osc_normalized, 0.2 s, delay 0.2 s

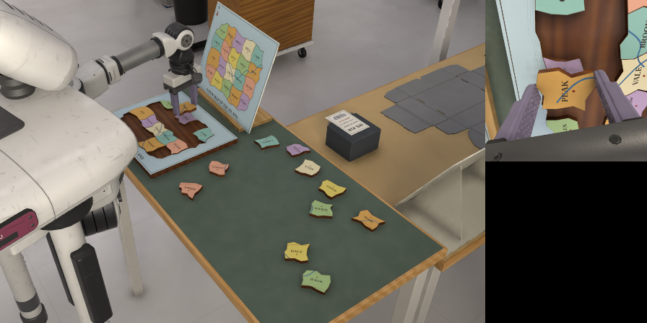R 779 288 70, 0 -1 -100, -100 3 0, 61. Base. Camera -172 -760 973, 59 51 -62, 65 -76 -1

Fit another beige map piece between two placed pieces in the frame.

[0.025, 0.070, -0.037, 0.000, 0.000, 0.000, 0.08, 0.000, 0.000, 0.000]
